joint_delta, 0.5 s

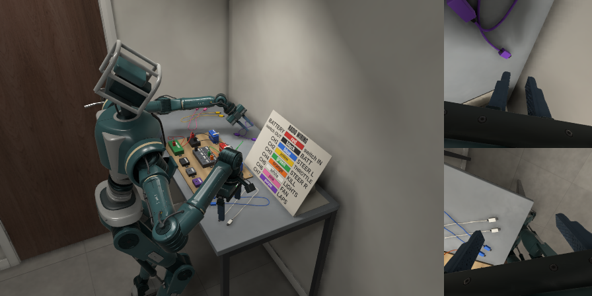R joints 113 102 -90 129 -78 111 -97, 259 -417 205, -1 1 -100, -81 -58 0, 110. L joints 61 36 -56 70 -104 50 103, 681 195 82, 58 -45 -68, 78 4 63, 25. Torso joints 394. Base. Camera -169 -1259 1109, 35 74 -57, 90 -43 -1

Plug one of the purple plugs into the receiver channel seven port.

L472479551473505522973500
